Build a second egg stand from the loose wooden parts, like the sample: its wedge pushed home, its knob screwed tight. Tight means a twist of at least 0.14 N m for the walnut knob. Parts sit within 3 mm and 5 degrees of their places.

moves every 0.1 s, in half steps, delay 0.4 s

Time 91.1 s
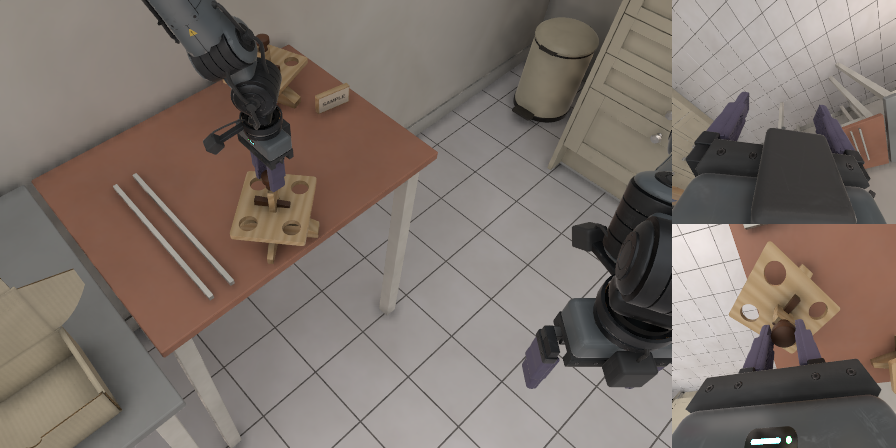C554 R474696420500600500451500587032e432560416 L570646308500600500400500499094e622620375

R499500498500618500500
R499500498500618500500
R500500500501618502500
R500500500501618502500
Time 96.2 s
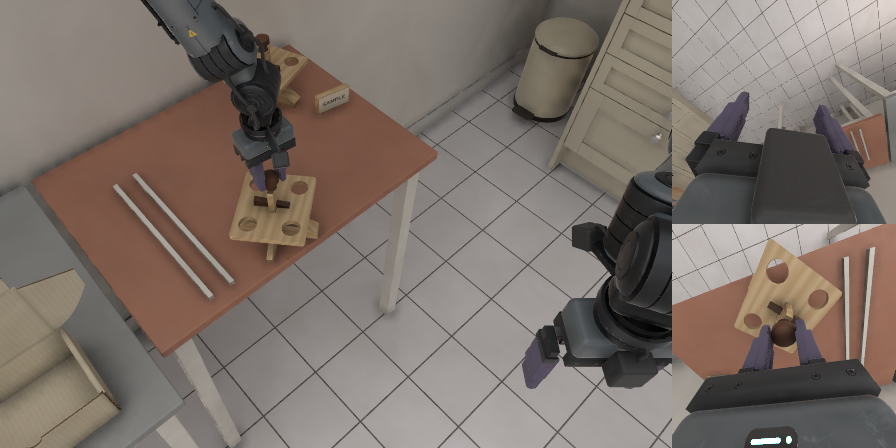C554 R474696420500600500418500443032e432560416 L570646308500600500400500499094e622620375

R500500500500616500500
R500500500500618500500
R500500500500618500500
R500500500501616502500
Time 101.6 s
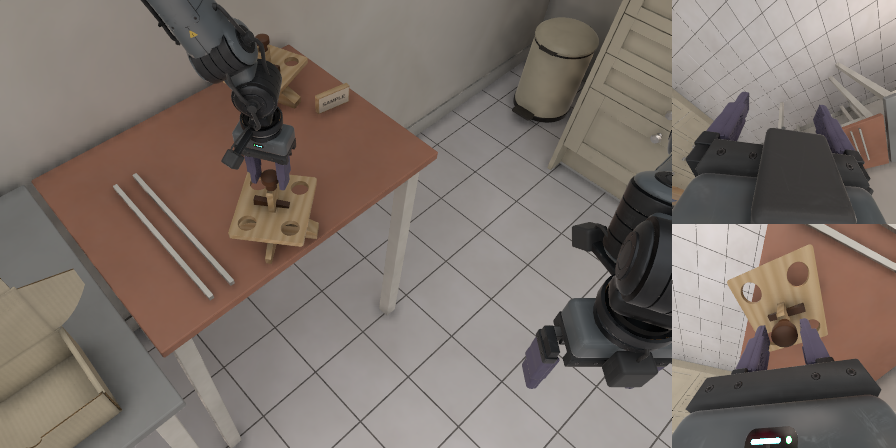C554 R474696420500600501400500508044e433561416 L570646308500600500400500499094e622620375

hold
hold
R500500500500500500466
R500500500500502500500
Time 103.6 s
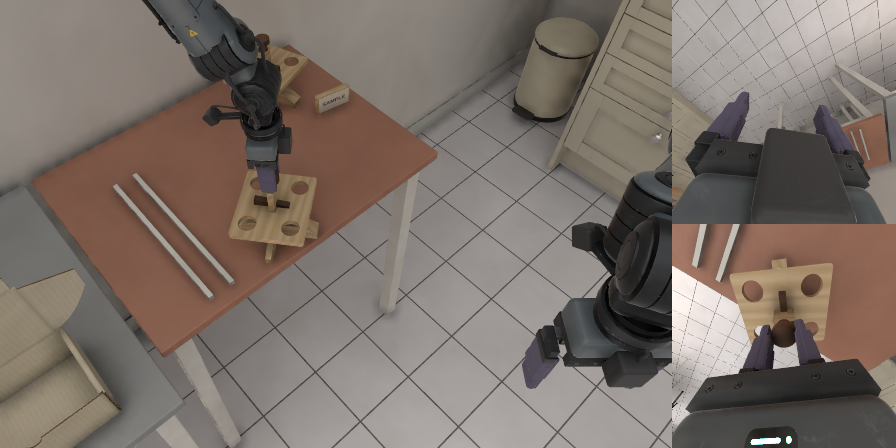C554 R474696420500600500527500596032e433561417 L570646308500600500400500499094e622620375

R499500498502618499500
R500500500500618500500
R500500500500618500500
R500500500500618500500
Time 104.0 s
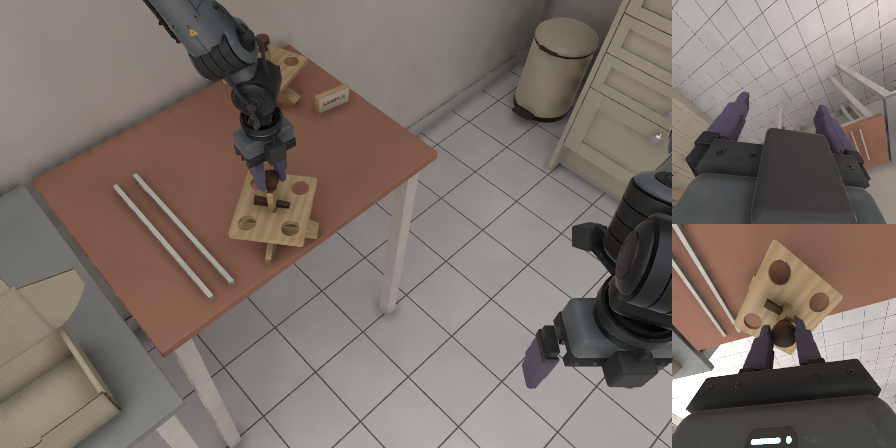C554 R474696420500600500592500539032e433561417 L570646308500600500400500499094e622620375

R500500500500618500500
R500500500500616500500
R500500500500578500500
R500500500500530500500
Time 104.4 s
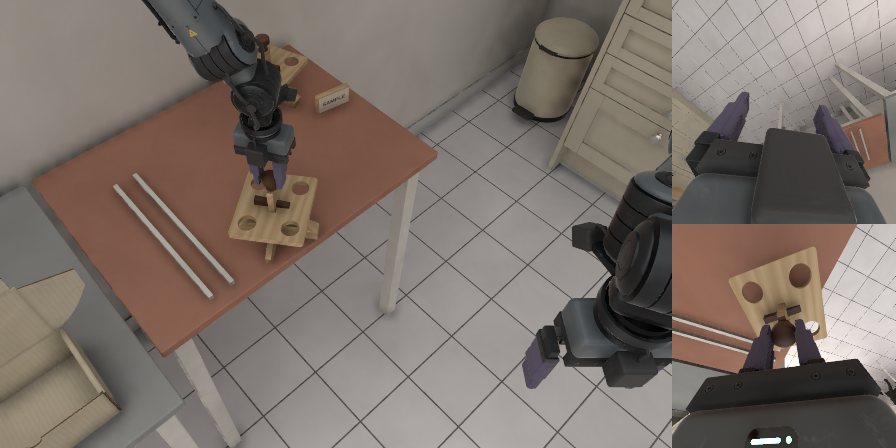C554 R474696420500600500588500453032e433561417 L570646308500600500400500499094e622620375

hold
hold
R500500500501500502512
hold
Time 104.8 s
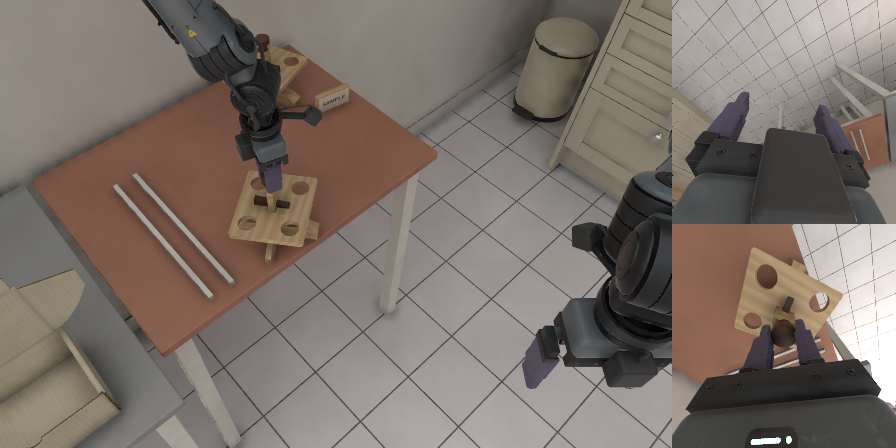C554 R474696420501600500539500408032e433561417 L570646308500600500400500499094e622620375

R500500500500500500500
hold
hold
hold
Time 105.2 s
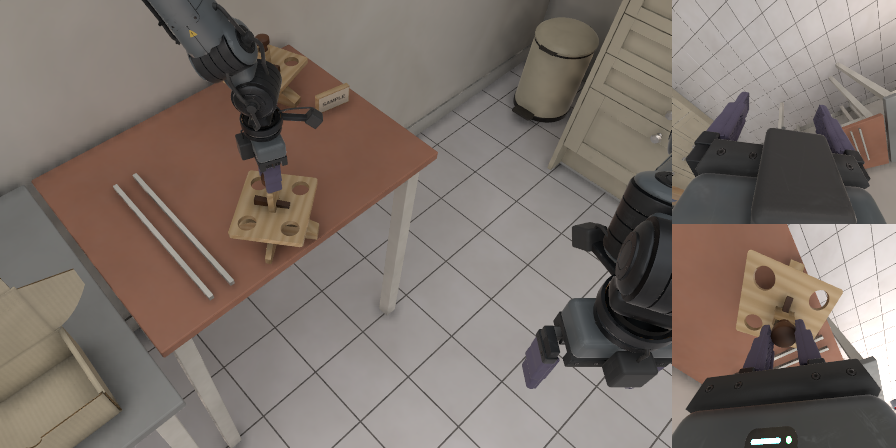C554 R474696420500600500538500407032e433561418 L570646308500600500400500499094e622620375

R499500498500482500500
R499500498500436500500
R500500500500398500500
R501500502500384500500
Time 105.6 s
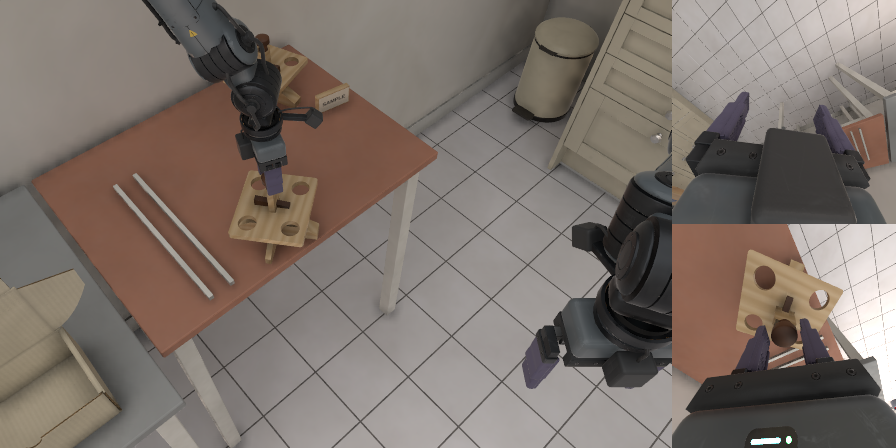C554 R474696420500600500538500407044e433561418 L570646308500600500400500499094e622620375

R501498502500382500500
R500500500500384500500
R499500498500384500500
R500500500500382500500
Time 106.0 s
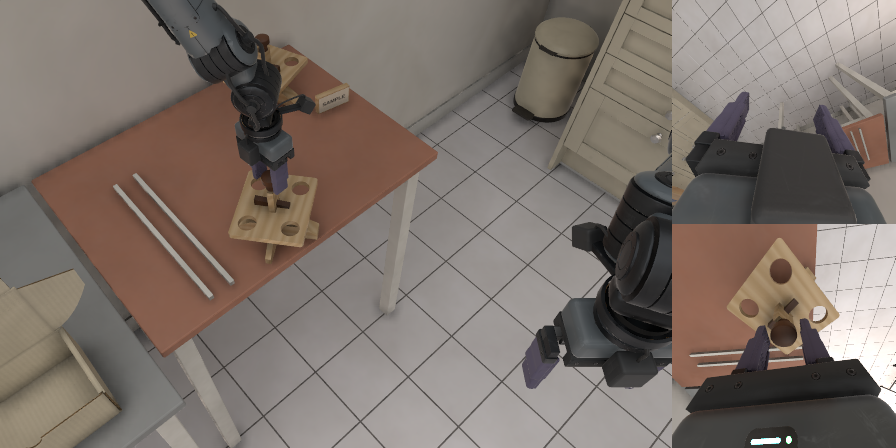C554 R474696420500600500587500450044e433561417 L570646308500600500400500499094e622620375

R501500502500382500500
R501500502500382500500
R500500500500382500500
R499500498500382500500
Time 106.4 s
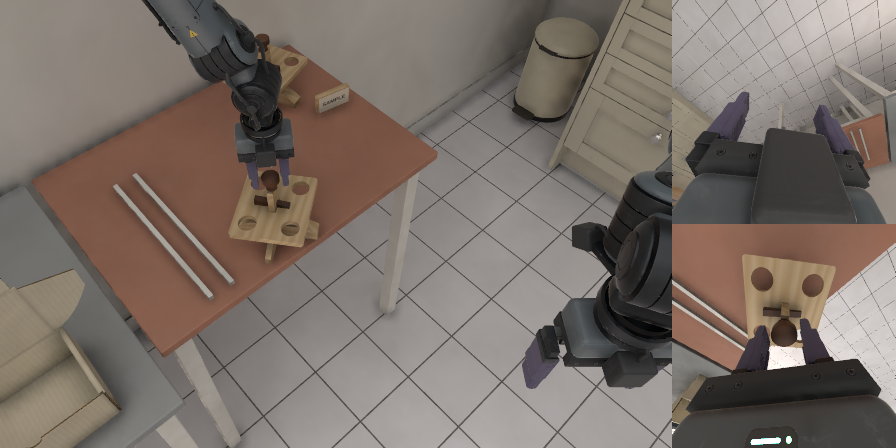C554 R474696419500600500593500536044e433561417 L570646308500600500400500499094e622620375

R500500500500382500500
R498500501500382500500
R500500500500382500500
R500500500500382500500
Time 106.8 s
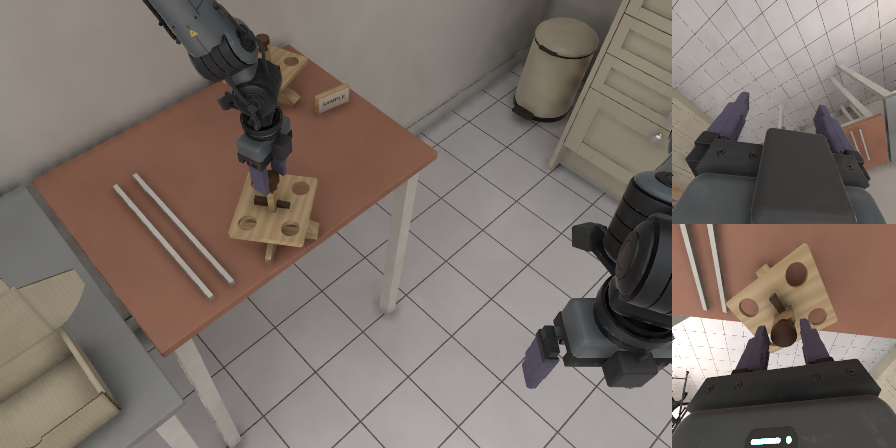C554 R474696419500600500530500595044e433561417 L570646308500600500400500499094e622620375

R500500500500382500500
R500500500500382500500
R500500500500382500500
R500500500500382500500
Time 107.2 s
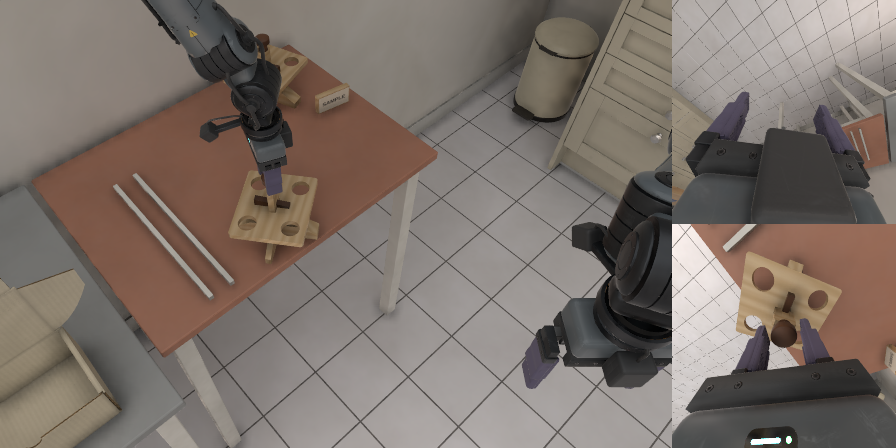C554 R474696420500600500444500583044e433561417 L570646308500600500400500499094e622620375

R500500500500384500500
R500500500500384500500
R500500500500382500500
R500500500500382500500
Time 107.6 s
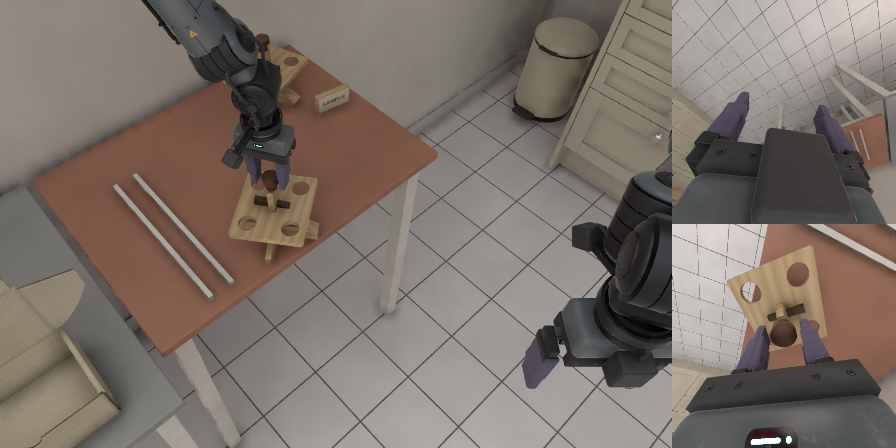C554 R474696420500600500400500507044e433561417 L570646308500600500400500499094e622620375

R500500500500400500460
R500500500500446500460
R500500500502484499460
hold
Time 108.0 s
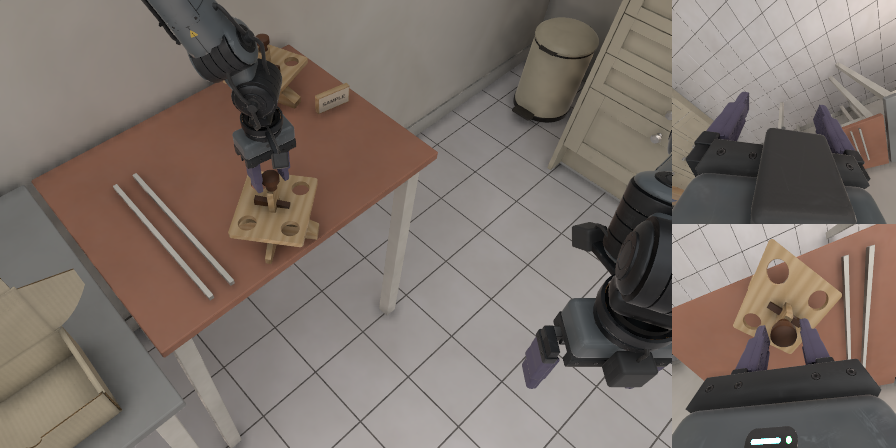C554 R474696420500600500432500427044e433561416 L570646308500600500400500499094e622620375

R499500498500502500466
hold
R500500500500518500500
R500500500500564500500
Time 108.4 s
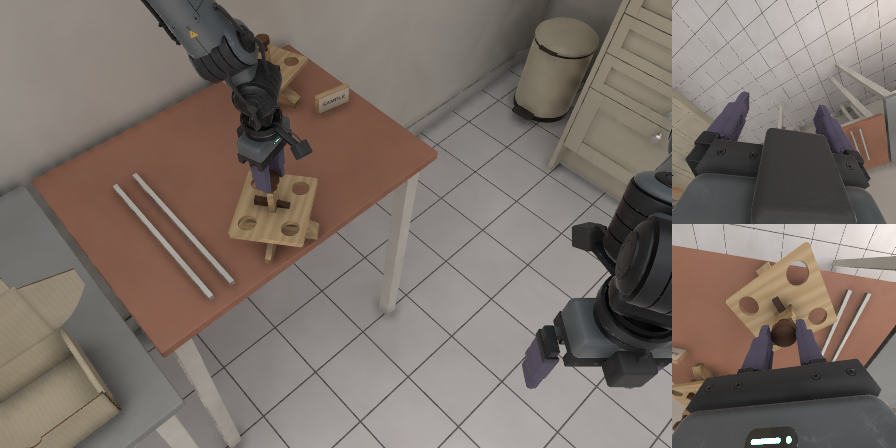C554 R474696420500600501451500413032e433561416 L570646308500600500400500499094e622620375

R500500500500602500500
R500500500500616500500
R500500500500618500500
R500500500500618500500
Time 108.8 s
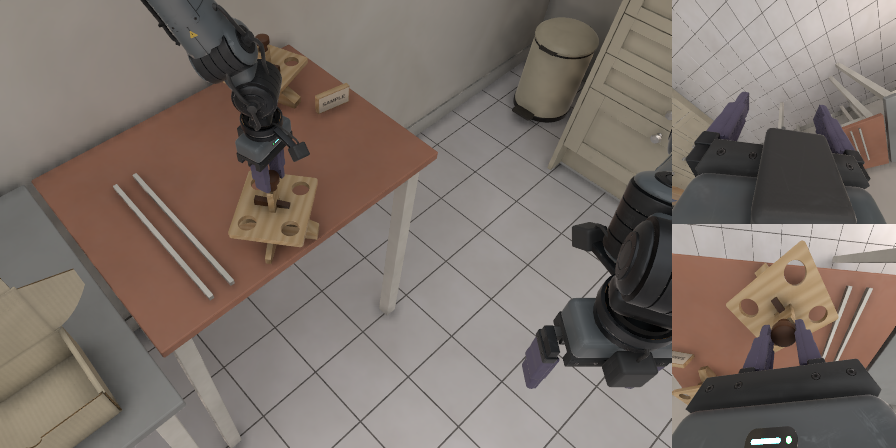C554 R474696420500600500433500426032e433561416 L570646308500600500400500499094e622620375

R500500500501618502500
R499500498501618502500
R499500498501618502500
R498500501500618500500
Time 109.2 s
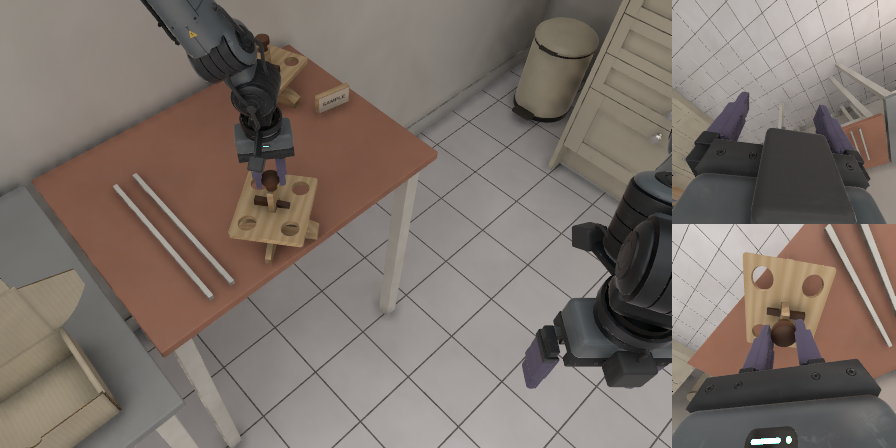C554 R474696420501600500400500505032e433561417 L570646308500600500400500499094e622620375

R498500501501616502500
R500500500501616502500
R500500500501618502500
R500500500500620500500
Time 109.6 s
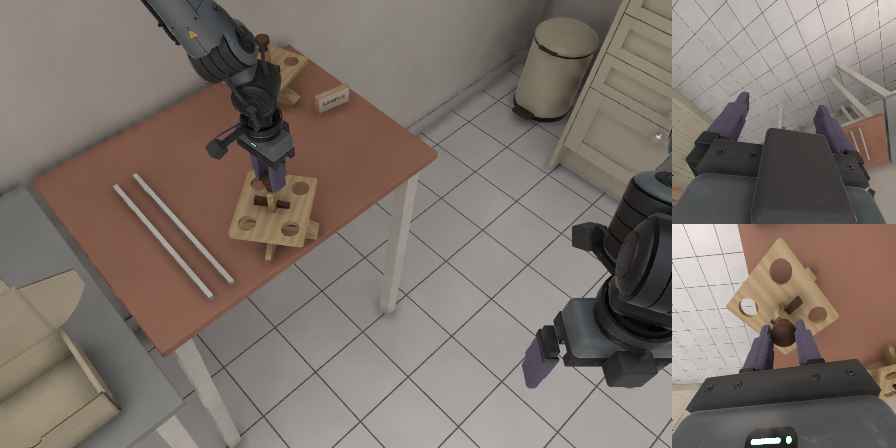C554 R474696420501600500442500581032e433561417 L570646308500600500400500499094e622620375

R500500500500618500500
R500500500502618499500
R500500500502618499500
R501500502500618500500
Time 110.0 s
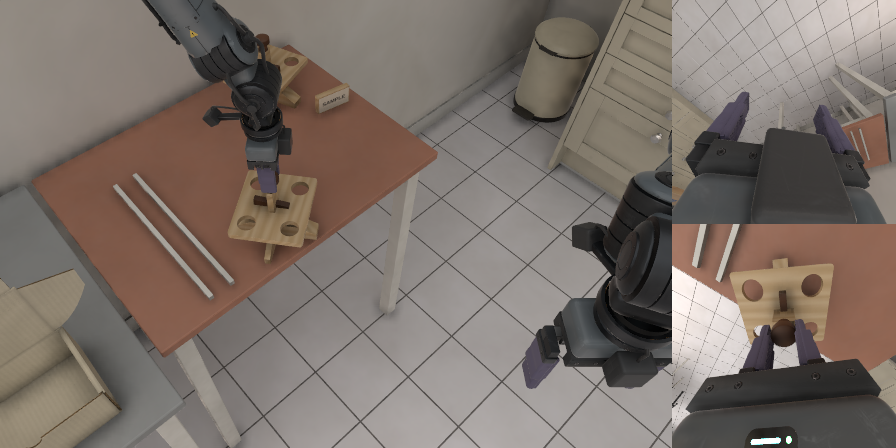C554 R474696420500600500527500596032e433561417 L570646308500600500400500499094e622620375

R501500502500618500500
R501500502500618500500
R500500500500600500500
R500500500500554500500
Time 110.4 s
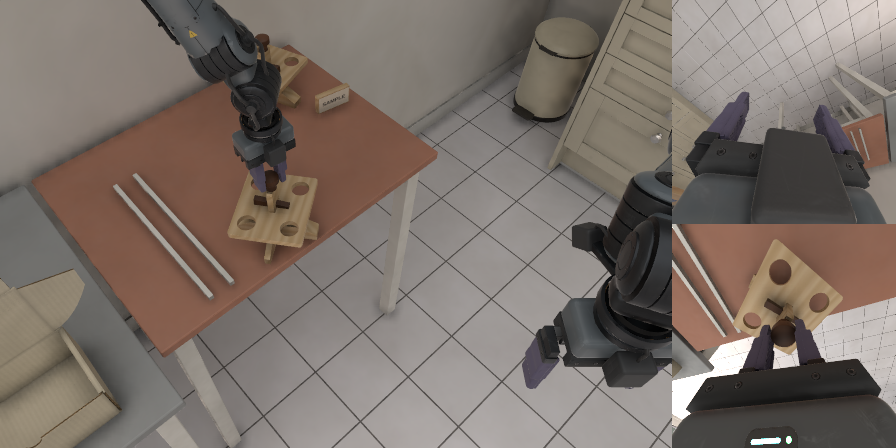C554 R474696419500600500592500539032e433561417 L570646308500600500400500499094e622620375

hold
hold
R500502500500524500500
R500504500500550500500
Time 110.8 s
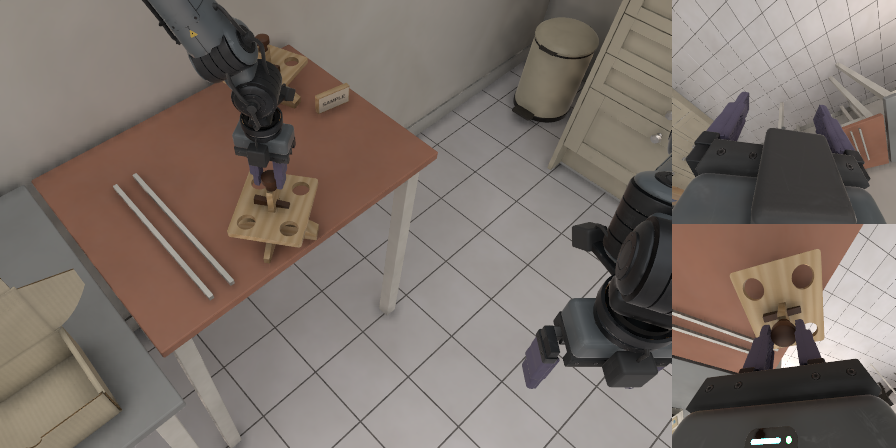C554 R474697420500600500596500472032e433561417 L570646308500600500400500499094e622620375

R500506500500558500500
R502508499500560500500
R502508499500560500500
R502508499500560500500
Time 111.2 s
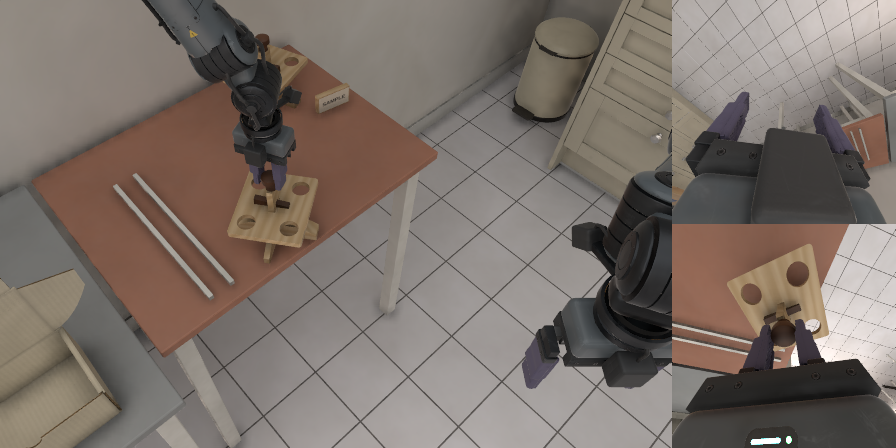C554 R474697420500600500589500455032e433561418 L570646308500600500400500499094e622620375

R500508500500562500500
R500508500500558500500
R498508501500536500500
hold
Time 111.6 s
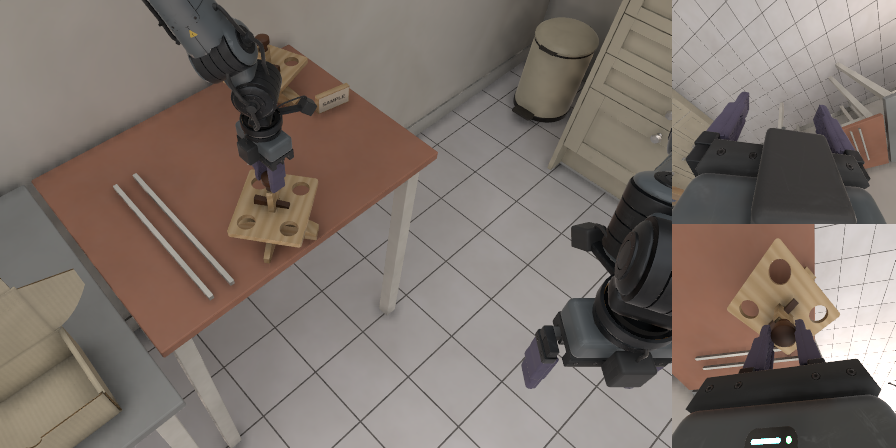C554 R474697420500600500561500421032e433561418 L570646308500600500400500499094e622620375

hold
hold
hold
R502500499500500500500
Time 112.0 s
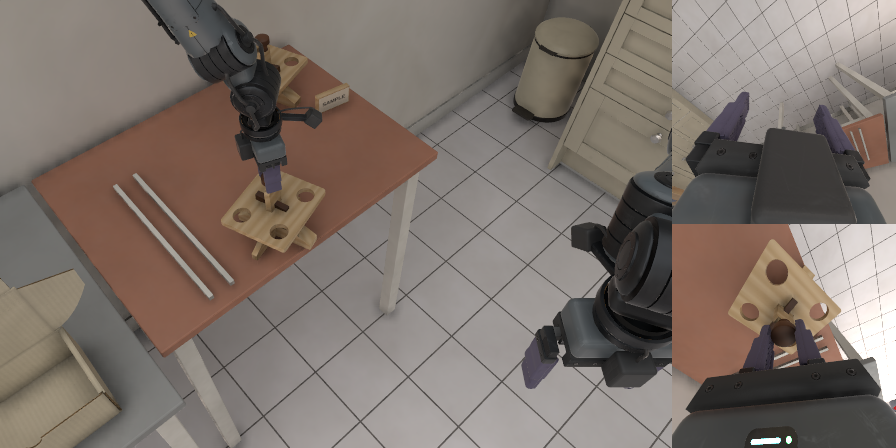C554 R474697420500600500538500408032e433561418 L570646308500600500400500499094e622620375

hold
hold
hold
R500500500500500500524
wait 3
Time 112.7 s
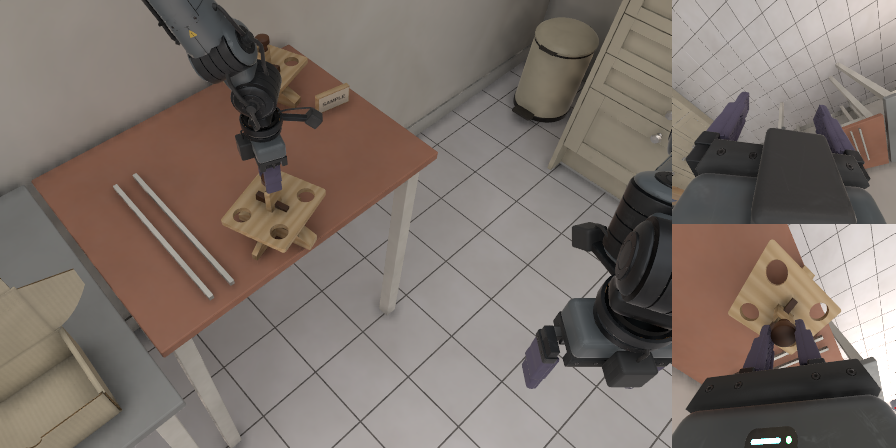C554 R474697420500600500538500408032e433561418 L570646308500600500400500499094e622620375

hold
hold
hold
R500488500500502500500
R500468500
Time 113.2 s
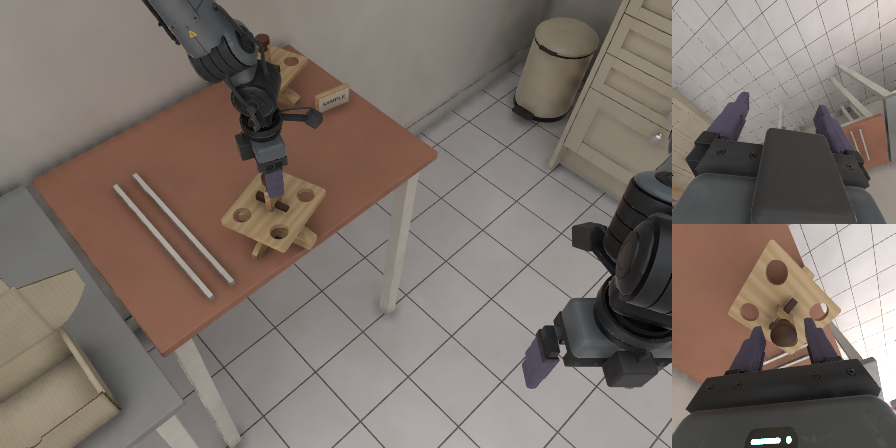C554 R474697420500600500538500408056e433561418 L570646308500600500400500499094e622620375

R497442499
R500420500
R500422500
R500442500
R500468500
